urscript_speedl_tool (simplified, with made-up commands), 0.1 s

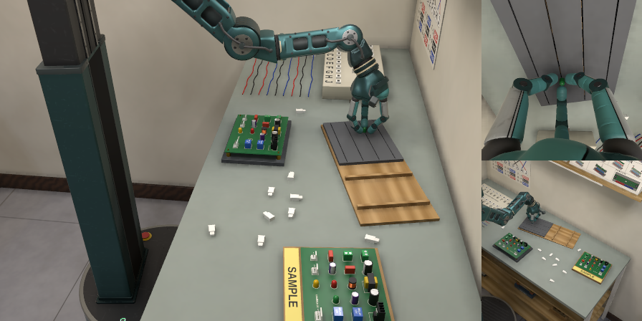R 308 683 1190, 0 100 0, -80 0 59, 15, tips 0 -16 153, 13 8 153, -14 8 153. Base. Camera 715, -2 55 84, 100 4 0

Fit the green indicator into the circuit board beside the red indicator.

speedl(in_tool([0.000, 0.000, 0.000, 0.00, 0.00, 0.00]), a=5)
rq_move(248)
set_thumb([0.000, 0.010, 0.000])
set_index([-0.010, -0.005, 0.000])
set_middle([0.010, -0.005, 0.000])
set_base([0.000, 0.000, 0.00])
